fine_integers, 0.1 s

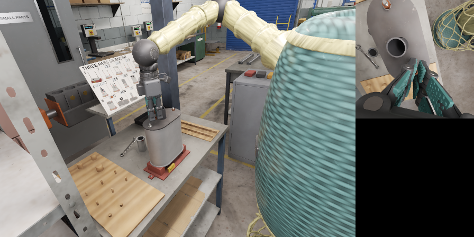R 562 -157 285, -1 1 -100, -65 76 1, 6. Base. Camera 240 414 627, 33 -81 -49, -94 -33 -7
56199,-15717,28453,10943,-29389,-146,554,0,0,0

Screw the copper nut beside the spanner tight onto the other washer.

56491,-15353,28329,10940,-29391,-140,7,7,5,3
